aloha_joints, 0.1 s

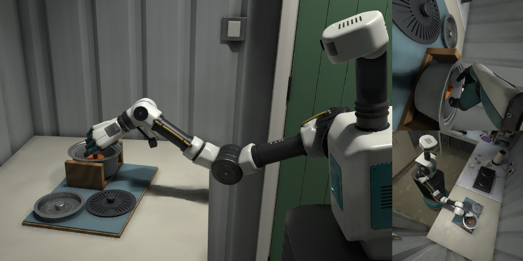R joints 65 18 69 29 -69 -76, 769 -382 103, 58 -42 -69, 59 81 0, 30, tips 15 16 124, 15 78 125, 7 44 74, -10 41 65, -22 39 60. Torso joints 189. Camera 418 806 669, 2 -93 -37, -100 -3 3
[1.128, 0.317, 1.206, 0.500, -1.200, -1.324, 0.31, 0.015, 0.016, 0.124, 0.015, 0.078, 0.125, 0.007, 0.044, 0.074, -0.010, 0.041, 0.065, -0.022, 0.039, 0.060, 0.189]

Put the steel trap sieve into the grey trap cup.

[1.176, 0.249, 1.222, 0.419, -1.251, -1.284, 0.31, 0.015, 0.016, 0.124, 0.015, 0.078, 0.125, 0.007, 0.044, 0.074, -0.010, 0.040, 0.065, -0.021, 0.039, 0.060, 0.189]
